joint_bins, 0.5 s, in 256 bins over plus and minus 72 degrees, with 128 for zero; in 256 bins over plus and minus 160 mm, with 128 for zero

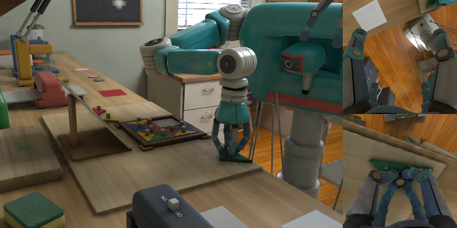R joints 67 32 -63 104 74 -97 43, 405 -86 32, 0 0 -100, 79 62 0, 13, tips 0 -13 123, 14 0 123, 0 13 123, -13 0 124. L joints 108 50 -67 96 -65 103 -17, 413 127 316, 0 0 -100, 0 -100 0, 126, tips 0 73 123, 73 0 123, 0 -73 123, -73 0 123. Torso joints 463. Base. Camera 1102 227 368, -78 -54 -31, -58 81 3

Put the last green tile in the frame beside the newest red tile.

131 131 133 132 134 123 131 0 128 135 124 118 128 123 128 118 123 139 128 122 128 128 128 128 128 128 128 255 128 128 128 128 128 128 128 128 128 128 128 128 128 128 128 128
